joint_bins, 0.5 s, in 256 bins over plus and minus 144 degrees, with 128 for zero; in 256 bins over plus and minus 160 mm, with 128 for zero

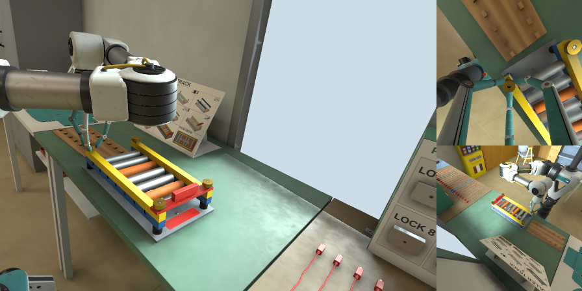R joints 98 32 -84 120 -84 96 -38, 366 -26 89, 0 0 -100, 60 -80 0, 23, tips 0 -17 199, 15 8 199, -17 10 199. Torso joints 284. Base. Camera 195 -814 453, 62 68 -38, 77 -61 16

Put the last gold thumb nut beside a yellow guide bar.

130 128 126 128 129 126 182 11 128 127 128 128 128 129 127 128 128 128 128 128 128
